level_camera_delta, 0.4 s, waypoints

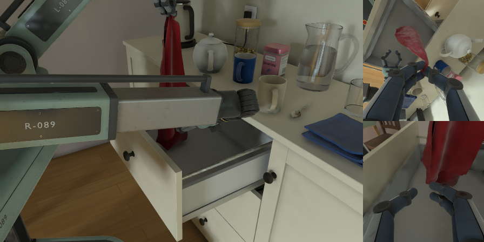R 6 459 774, -63 58 52, 64 0 77, 22, tips 0 -20 145, 12 19 146, -12 19 146. L -32 135 892, 27 94 22, 41 -32 86, 0, tips 0 7 147, 12 -3 148, -12 -4 148. Camera 1225, 0 50 87, 100 0 0

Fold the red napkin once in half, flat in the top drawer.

R490502524501488500499t500500500i500500500m500499500 L499497497505528504501t500491496i500507497m500507497
